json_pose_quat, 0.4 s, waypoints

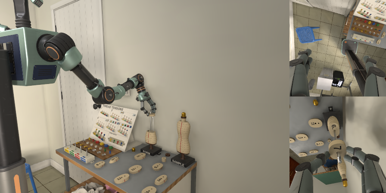R 588 -405 277, 1 -42 -91, 97 -23 11, 37, tips 0 -28 145, 12 29 147, -12 24 146. L 315 327 548, 0 0 -100, 0 -100 0, 126, tips 0 75 145, 12 -74 147, -12 -74 147. Base. Camera -498 -995 591, 85 50 -16, 50 -87 -2
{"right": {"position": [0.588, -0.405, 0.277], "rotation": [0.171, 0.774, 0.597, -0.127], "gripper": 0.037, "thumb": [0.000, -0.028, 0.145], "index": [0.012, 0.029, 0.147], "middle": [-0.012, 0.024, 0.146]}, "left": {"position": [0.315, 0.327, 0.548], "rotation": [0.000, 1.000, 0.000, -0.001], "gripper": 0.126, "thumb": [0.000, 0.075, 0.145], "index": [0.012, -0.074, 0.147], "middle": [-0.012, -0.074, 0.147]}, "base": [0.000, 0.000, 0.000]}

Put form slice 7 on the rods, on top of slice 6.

{"right": {"position": [0.588, -0.404, 0.223], "rotation": [0.171, 0.774, 0.597, -0.126], "gripper": 0.022, "thumb": [0.000, -0.019, 0.143], "index": [0.012, 0.018, 0.145], "middle": [-0.012, 0.020, 0.145]}, "left": {"position": [0.314, 0.327, 0.548]}}
